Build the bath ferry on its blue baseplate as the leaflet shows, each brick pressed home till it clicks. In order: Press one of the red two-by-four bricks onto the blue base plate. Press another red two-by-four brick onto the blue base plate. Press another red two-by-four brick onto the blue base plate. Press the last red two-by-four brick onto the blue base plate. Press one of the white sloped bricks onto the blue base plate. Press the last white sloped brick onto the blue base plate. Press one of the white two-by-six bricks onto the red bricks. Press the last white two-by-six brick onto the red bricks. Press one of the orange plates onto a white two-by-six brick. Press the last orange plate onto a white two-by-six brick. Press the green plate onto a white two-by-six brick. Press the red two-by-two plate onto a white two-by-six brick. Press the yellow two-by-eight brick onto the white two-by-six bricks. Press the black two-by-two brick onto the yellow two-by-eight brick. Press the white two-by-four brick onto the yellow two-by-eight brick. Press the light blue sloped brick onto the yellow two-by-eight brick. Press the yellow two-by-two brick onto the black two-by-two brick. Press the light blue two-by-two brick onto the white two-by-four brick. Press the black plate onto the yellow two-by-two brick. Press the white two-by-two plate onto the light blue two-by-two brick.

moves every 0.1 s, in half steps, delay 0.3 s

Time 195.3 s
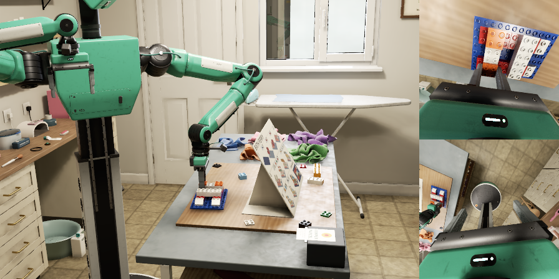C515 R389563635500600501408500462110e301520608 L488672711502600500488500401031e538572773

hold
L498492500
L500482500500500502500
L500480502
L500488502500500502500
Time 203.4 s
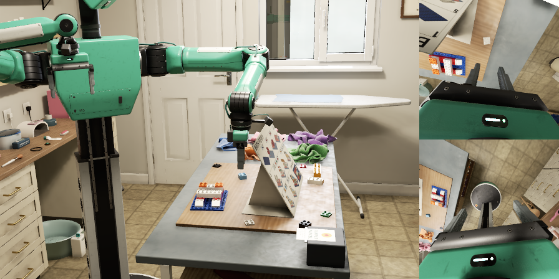C515 R389563635500600501408500462110e301520608 L526628640498600501489501401042e542549729

L624552517500502496500e495522490
L619558530499512494500e495524492
L616560536497522490500e497530492
L608560541497530486500e496532502
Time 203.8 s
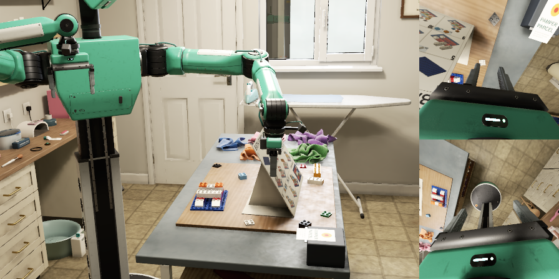C515 R389563635500600501408500462110e301520608 L552636637498600501489500401042e541553725

L600558545497536486500e496532502
L595558548495538486500e496532504
L589560550495538486500
L581568551495536486500
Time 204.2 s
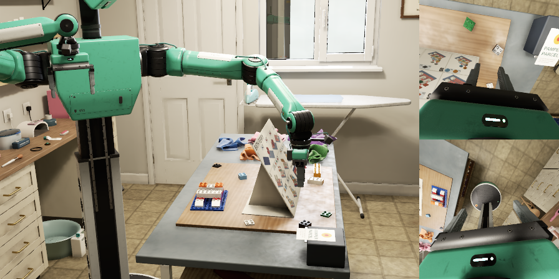C515 R389563635500600501408500462110e301520608 L577648644504600499472500404042e541558725

L568574548493534489500
L543572534495526490500
L520562520497516494500
L503538510
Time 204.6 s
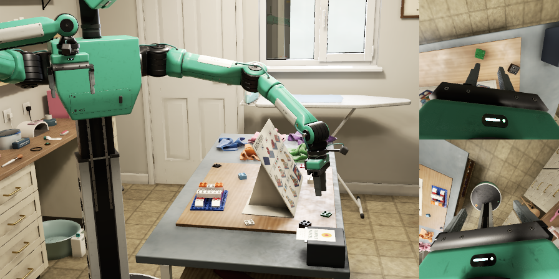C515 R389563635500600501408500462110e301520608 L595662654511599493447500415042e540565726

L496516504
L496502502498500498500
hold
hold
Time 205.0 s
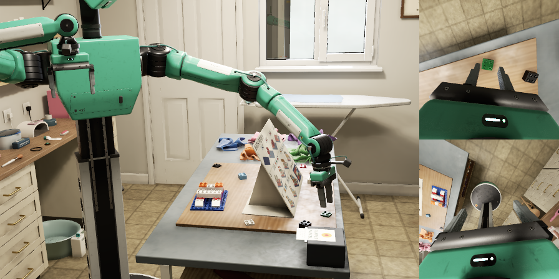C515 R389563635500600501408500462110e300520608 L600673657513599490439500421042e538574725

hold
hold
hold
hold
hold
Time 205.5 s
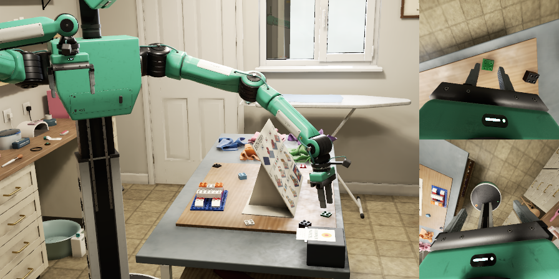C515 R389563635500600501408500462110e301520608 L600673658514598489439500421042e538574725

L496494502
hold
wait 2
L496506502
L496516504502500500500
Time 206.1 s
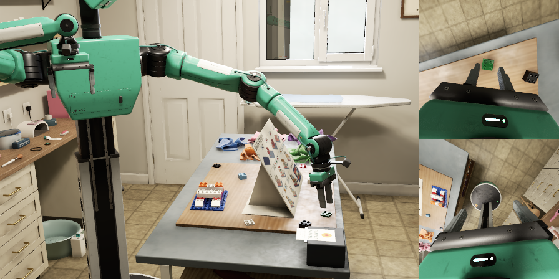C515 R389563635500600501408500462110e301520608 L600673658514598489439500421042e538574725

L496530504
L496536502
L496532502
L496520502
L496508502
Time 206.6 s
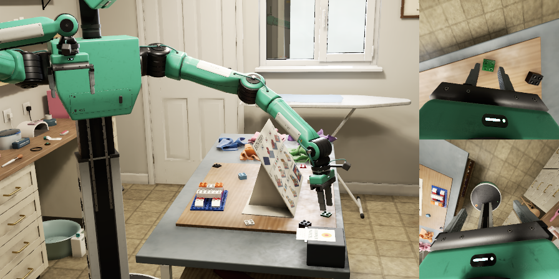C515 R389563635500600501408500462110e301520608 L600677658514599490439500421042e537577723

L498500502
hold
L496496500
hold
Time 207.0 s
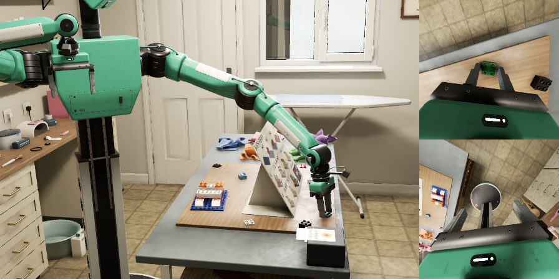C515 R389563635500600501408500462110e301520608 L600683658514599490439500421042e534581720

hold
L496496502500500500479
hold
hold
hold
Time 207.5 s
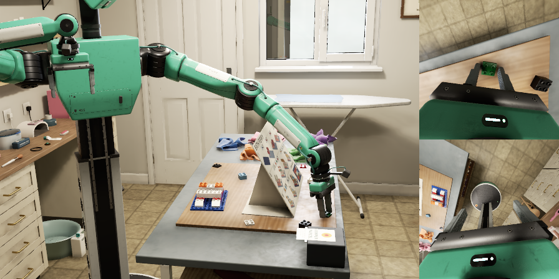C515 R389563635500600501408500462110e301520608 L600683658514599490439500421042e534581720

L496488500
L496474500
L498466502
L498466504
